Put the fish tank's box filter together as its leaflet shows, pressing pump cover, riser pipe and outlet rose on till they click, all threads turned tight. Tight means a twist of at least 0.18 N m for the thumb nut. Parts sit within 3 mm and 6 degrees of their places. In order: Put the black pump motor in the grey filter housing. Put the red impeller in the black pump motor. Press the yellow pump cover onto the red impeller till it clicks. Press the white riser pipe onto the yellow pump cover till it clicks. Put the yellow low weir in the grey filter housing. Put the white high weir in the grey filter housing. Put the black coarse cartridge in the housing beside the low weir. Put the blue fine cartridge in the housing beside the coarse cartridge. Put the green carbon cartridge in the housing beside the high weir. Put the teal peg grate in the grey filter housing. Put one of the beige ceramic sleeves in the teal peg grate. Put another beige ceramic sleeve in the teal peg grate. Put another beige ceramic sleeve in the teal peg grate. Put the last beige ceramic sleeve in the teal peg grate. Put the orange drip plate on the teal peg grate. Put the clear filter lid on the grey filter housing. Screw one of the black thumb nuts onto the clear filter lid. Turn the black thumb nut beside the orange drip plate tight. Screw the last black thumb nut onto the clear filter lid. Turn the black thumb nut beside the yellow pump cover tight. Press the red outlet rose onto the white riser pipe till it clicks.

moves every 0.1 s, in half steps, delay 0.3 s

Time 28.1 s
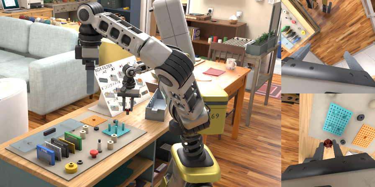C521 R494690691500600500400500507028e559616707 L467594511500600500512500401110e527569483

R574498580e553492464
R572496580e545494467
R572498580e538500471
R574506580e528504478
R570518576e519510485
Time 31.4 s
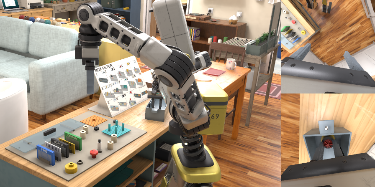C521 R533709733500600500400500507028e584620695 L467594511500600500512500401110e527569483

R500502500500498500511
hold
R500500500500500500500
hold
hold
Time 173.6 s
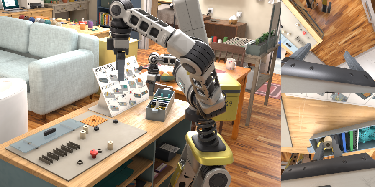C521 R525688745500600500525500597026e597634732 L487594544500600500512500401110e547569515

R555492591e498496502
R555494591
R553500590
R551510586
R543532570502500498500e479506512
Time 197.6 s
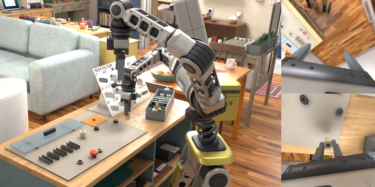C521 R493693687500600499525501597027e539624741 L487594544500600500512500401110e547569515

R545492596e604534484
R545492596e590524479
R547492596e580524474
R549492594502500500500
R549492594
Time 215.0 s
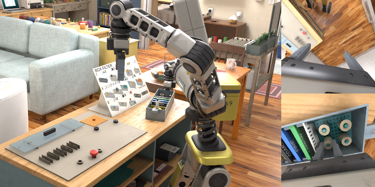C521 R552709780500600500524500597026e600643728 L487594543500600500512500401110e547569515

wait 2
R500476500
R498450498
R485432489e506478502
R466426477e500486504
R441446461
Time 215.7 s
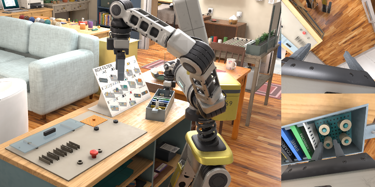C521 R552707781500600499524501597033e600642728 L487594544500600500512500401110e547569515

R422474448
R414494441500502498500e470500520
R412502441e464506521
R410506441e456504525
R410508441e450500526
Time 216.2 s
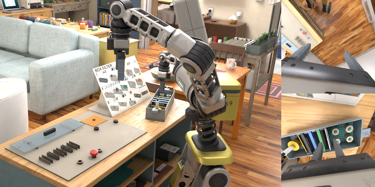C521 R540692772500600499524501597033e598638730 L487594544500600500512500401110e547569515

R412506441e446496526
R412506441e440496525
R412506441
R412506441
R412506441
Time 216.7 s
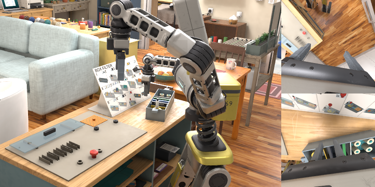C521 R516693756501600500525500597033e585638737 L487594544500600500512500401110e547569515

R412506443
R412506441
R412506441
R412506441
R412506441500502502500
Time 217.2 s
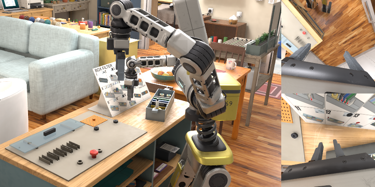C521 R492695740501600500525500597033e563632743 L487594544500600500512500401110e547569515

R412506441
R412506441
R412510441
R416518443
R429534452e416498449
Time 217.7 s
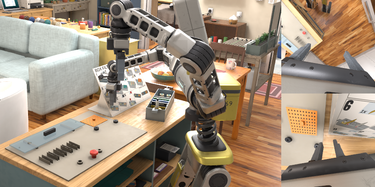C521 R470697725501600500526500597033e535622740 L487594544500600500512500401110e547569515

R445548464
R467548479
R487538493
R496522500
R500510500
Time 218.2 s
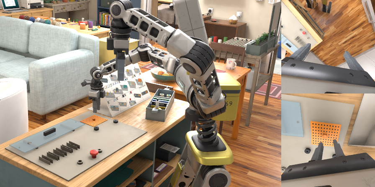C521 R448704709500600500526500597033e511621727 L487594543500600500512500401110e547569515

R500504500
hold
hold
hold
hold
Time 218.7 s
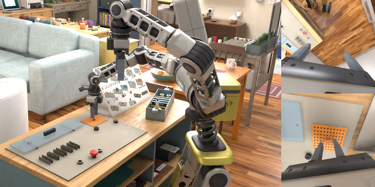C521 R446710708500600500526500597033e509624725 L487594544500600500512500401110e547569515

R500508500
R498518500
R498522500
R498520500
R500516500
R500512500
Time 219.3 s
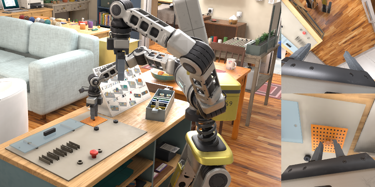C521 R446713708500600500526500597033e508624725 L487594544500600500512500401110e547569515

hold
hold
R500500500500500500467
hold
hold
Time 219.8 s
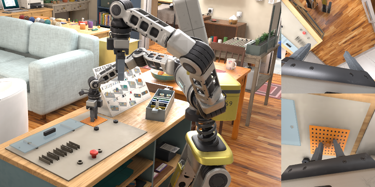C521 R446716708500600500526500597033e507626724 L487594544500600500512500401110e547569515

hold
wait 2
R500478500
R502454500
R508428495500498500500
R523416488
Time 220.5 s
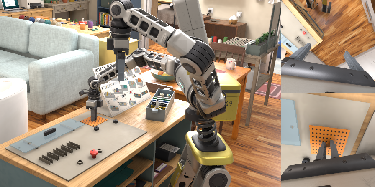C521 R446716708500600500526500597014e507626724 L487594544500600500512500401110e547569515

R553432484500494500500
R581458488500492498500
R593476515500492498500
R593484543500492498500
R589486563498492498500
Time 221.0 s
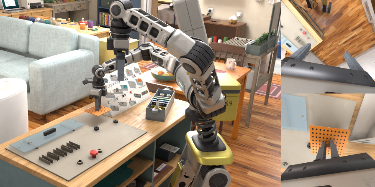C521 R454698706499600500523500597014e515620730 L487594543500600500512500401110e547569515

R585486571500490500500
R582488575500490500500
R580488576500492498500e606538510
R578488576500492498500e600542502
R578488576500492498500e593540493
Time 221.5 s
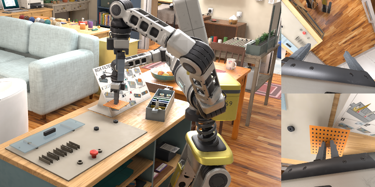C521 R478693720499600500515500599014e543624742 L487594544500600500512500401110e547569515

R580488576500492498500e587534487
R578488576500490500500e580526482
R578488578502490498500e574522480
R578486576502492498500e562518479
R578486576500492498500
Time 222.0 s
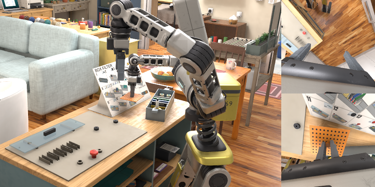C521 R497690739500600499508501600014e570635742 L487594544500600500512500401110e547569515

R578488576500492500500
R578488576500492500500e544500481
R578486576502492500500e533500485
R578486576502492498500e525498488
R576490576500492498500e519492491
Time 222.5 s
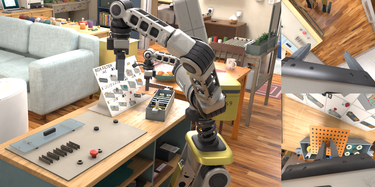C521 R521686762500600499499501600014e587638736 L487594544500600500512500401110e547569515

R576502576500492500500e512492495
R573518572500494500500e508494497
R552544552e504504496
R530564530e498514498
R511556513e498518496
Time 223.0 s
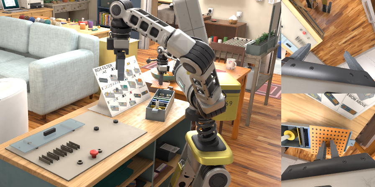C521 R540684781500600499492501600014e593638733 L487594544500600500512500401110e547569515

R502538502e498514498
R500520500502500500500
R500508500
hold
hold
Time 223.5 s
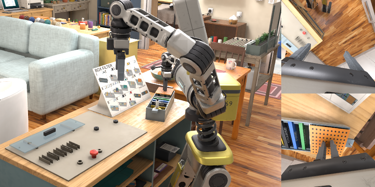C521 R548696789500600499491501600014e593640733 L487594544500600500512500401110e547569515

R500500500
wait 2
R500502500
R500506498
R500508498
R500510500
R500510500
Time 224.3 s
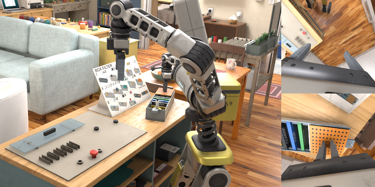C521 R548698789500600500491500600014e593641733 L487594544500600500512500401110e547569515

R500510500
R500508500
R500508500
R500510500
R500510500
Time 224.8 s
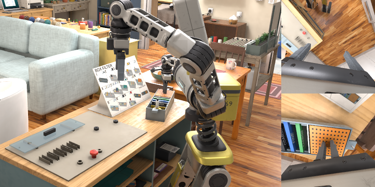C521 R548701789500600500491500600014e593641733 L487594544500600500512500401110e547569515

R500510500
R500510500
hold
R500502500
hold
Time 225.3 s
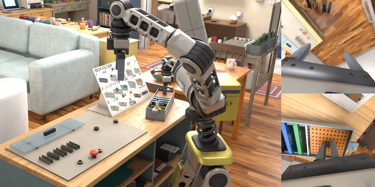C521 R548703789500600500491500600014e593642732 L487594544500600500512500401110e547569515

hold
R500502500500500500511
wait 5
R498476498
R491452491e506490498
R470442474500498500500e504488500
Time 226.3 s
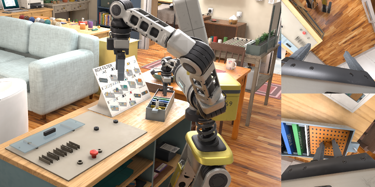C521 R548704789500600500491500600025e593642733 L487594544500600500512500401110e547569515

R449446456500496500504e498490504
R432462443500494500500e492496505
R421482434500494500500e483502509
R417492429500494500500e475500514
R417496429498494500503e469500516
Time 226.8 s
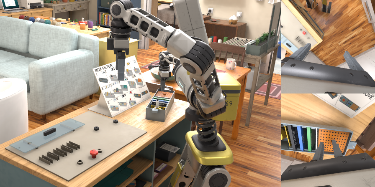C521 R544694785500600500490500599027e594640733 L487594544500600500512500401110e547569515

R419496430498494500500e460496519
R419498432500494500500e458494519
R421504432500496500500e450492520
R425510436498496500500e450494518
R444522451e461494513
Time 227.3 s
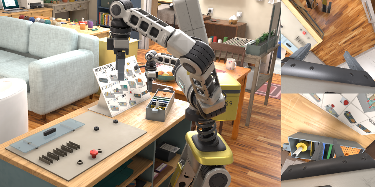C521 R522690766500600500484500599032e586640736 L487594544500600500512500401110e547569515

R466532469
R485524487500500502500
hold
R500500500
hold
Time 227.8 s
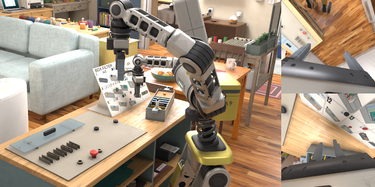C521 R504693750501600500481500598032e574637741 L487594544500600500512500401110e547569515

hold
B500500507
B500500521
R498500500 B500500536
L500500498 B500500548
